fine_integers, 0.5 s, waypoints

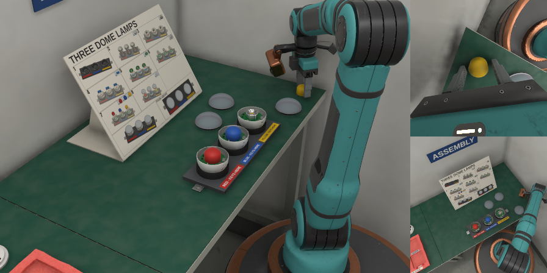R 377 -273 818, -4 -7 -100, -86 51 0, 58. Camera -503 890 1612, 63 -54 -57, -65 -76 0
37682,-27291,81791,15295,-26677,585,5790

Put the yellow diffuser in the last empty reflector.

37712,-27269,81765,15299,-26687,603,3590
